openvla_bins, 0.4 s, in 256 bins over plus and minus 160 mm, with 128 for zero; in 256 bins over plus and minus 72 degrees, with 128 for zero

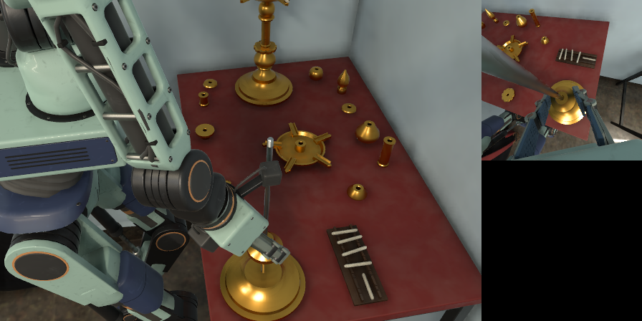R 37 125 739, 39 38 84, 64 55 -54, 53. Base. Camera 1466, 0 -70 -71

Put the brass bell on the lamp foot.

127 162 163 129 128 128 137 128 128 128
